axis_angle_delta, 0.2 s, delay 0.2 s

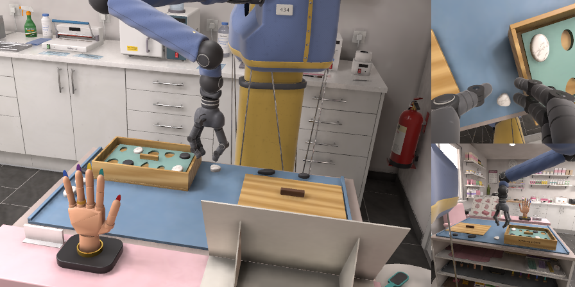R 553 -374 950, 1 0 -100, -58 -81 0, 38, tips 0 -31 176, 15 29 178, -15 30 178. Base. Camera 1942 -503 1629, -90 10 -42, 9 99 5

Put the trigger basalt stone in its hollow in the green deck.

position: -1.0 7.0 -1.0; rotation: 0.00 0.00 -1.00 18.1; gripper: 3.8; thumb: 0.0 -0.1 0.0; index: 0.0 -0.1 0.0; middle: 0.0 0.1 0.0
base: 0.0 0.0 0.0
